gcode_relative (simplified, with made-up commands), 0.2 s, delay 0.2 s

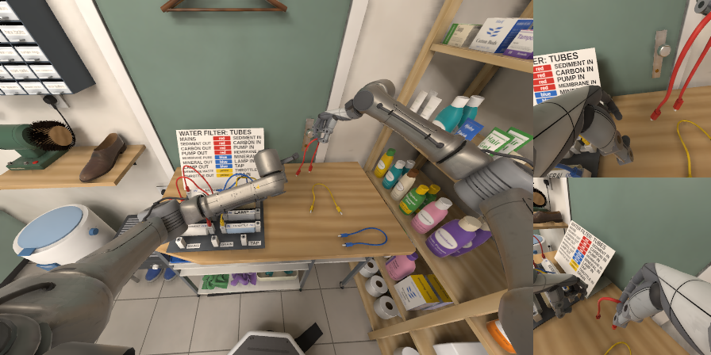R 750 -158 1165, -17 28 -95, 86 51 0, 0, tips 19 44 122, 19 60 123, 7 49 68, -11 47 60. L 707 -32 1012, 15 -41 -90, -93 -36 1, 19, tips 16 -26 122, 18 -76 123, 7 -47 80, -11 -43 71. Base. Head 3 43. Camera 140 4 1535, 72 4 -69, 6 -100 0

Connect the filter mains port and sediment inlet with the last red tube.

T1 G91 G1 X-0.2 Y0.5 Z1.3 A0.0 B0.0 C0.0 S0.3
T2 G91 G1 X0.0 Y0.0 Z0.0 A0.0 B0.0 C0.0 S18.9
